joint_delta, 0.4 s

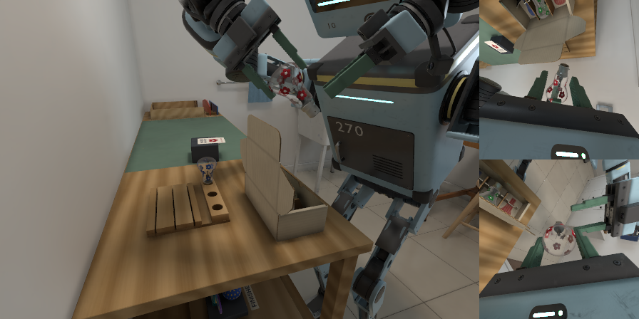R joints 133 5 -72 52 134 -100 22, 510 51 353, -46 54 -71, -46 54 71, 59. L joints 130 51 -63 127 -86 74 -149, 450 108 338, 46 -54 -70, 77 64 0, 44. Torso joints 367. Base. Camera 809 366 375, -51 -77 -38, -84 55 0

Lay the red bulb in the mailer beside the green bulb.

R500500500501500500500497 L468480476488451478496500 B500500500
